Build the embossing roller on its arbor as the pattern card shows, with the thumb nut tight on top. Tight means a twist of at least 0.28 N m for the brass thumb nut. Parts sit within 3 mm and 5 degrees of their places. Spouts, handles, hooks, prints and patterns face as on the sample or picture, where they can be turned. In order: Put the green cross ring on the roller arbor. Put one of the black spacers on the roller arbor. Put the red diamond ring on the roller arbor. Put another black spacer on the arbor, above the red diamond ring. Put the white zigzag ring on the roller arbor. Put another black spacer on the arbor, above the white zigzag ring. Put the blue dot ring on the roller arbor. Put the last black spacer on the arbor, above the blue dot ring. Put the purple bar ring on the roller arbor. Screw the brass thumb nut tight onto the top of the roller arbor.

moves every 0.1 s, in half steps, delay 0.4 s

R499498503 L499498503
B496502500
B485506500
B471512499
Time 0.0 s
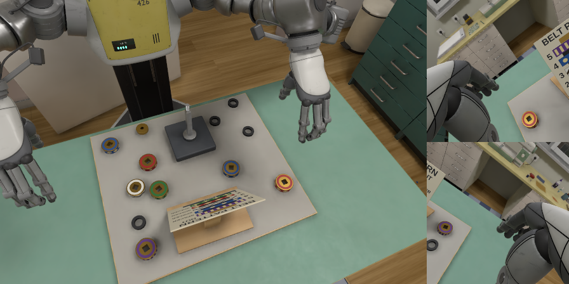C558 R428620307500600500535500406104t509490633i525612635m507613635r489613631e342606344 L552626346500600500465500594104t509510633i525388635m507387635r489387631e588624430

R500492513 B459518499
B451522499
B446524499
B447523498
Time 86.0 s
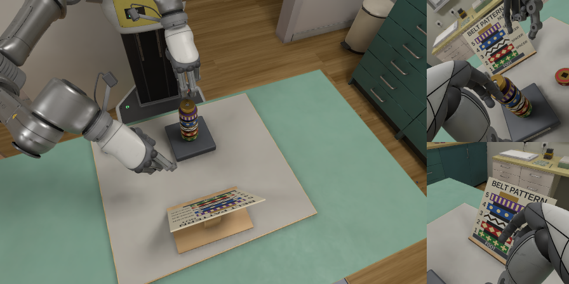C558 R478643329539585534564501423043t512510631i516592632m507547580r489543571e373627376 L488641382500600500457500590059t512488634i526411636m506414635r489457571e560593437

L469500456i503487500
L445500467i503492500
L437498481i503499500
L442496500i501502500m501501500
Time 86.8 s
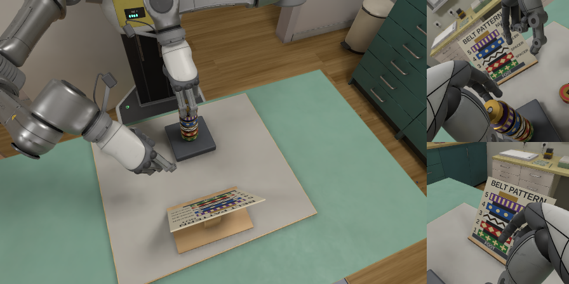C558 R478643329539585534564501423043t512510631i516592632m507547580r489543571e373627376 L484641368500600501457500590066t512488634i527406635m506404635r489457571e553596431

L527498550m498507499
L546500536m498503500
L553502523m499499500
L551500504m500496501
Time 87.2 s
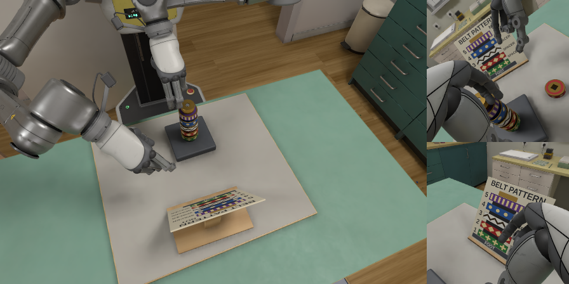C558 R478643329539585534564501423043t512510631i516592632m507547580r489543571e373627376 L479641375500600500458500591061t512488634i526410635m508411635r489457571e552594431

L545498483
L533498464m500497500
L519500454
L495502453i502490501m500499500e478500482
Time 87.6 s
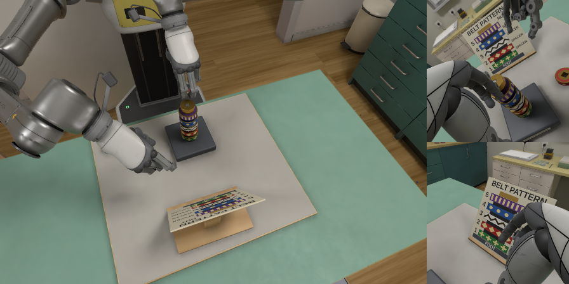C558 R478643329539585534564501423043t512510631i516592632m507547580r489543571e373627376 L489641381499600500457500590058t512488634i526412635m506413635r489457571e562595438

L468502454i503489501e463500469
L462500461i503493500
L484500463i503499500
L507500474i500502500
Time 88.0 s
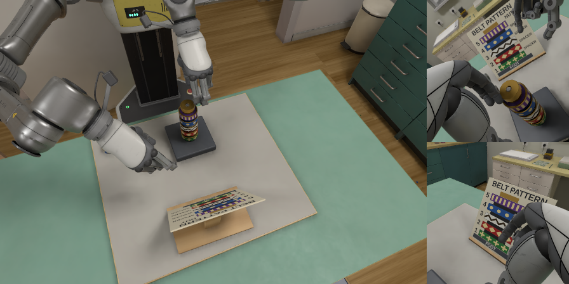C558 R479643330539586534564501423043t512510631i516592632m507547580r489543571e373627376 L495641373500600500456499590060t512488634i523413635m507410635r489457571e562596439

L511500489i499504500
hold
hold
Li500501500
